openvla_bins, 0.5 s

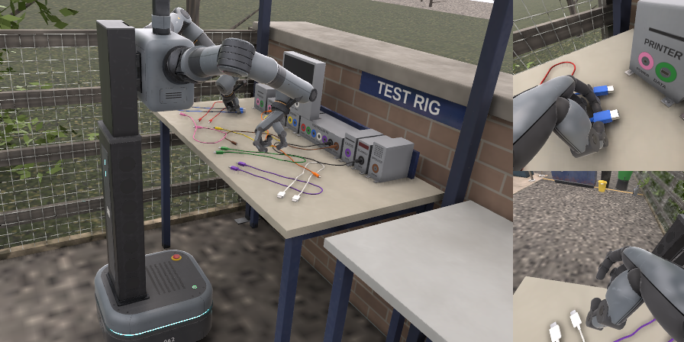R 51 -63 1555, 19 98 1, -95 19 -23, 18, tips 17 22 108, 26 70 109, 6 44 75, -13 40 67. L -90 -289 2395, 39 82 41, 30 31 -90, 3, tips 18 -31 107, 25 -58 109, 6 -44 72, -13 -40 64. Base. Camera 1568, 7 -91 -41

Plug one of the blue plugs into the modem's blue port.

128 128 128 128 128 128 49 128 128 128 128 128 128 128 128 128 128 128 128 129 111 121 128 128 128 0 126 136 132 128 122 133 128 128 124 128 128 125 128 128 128
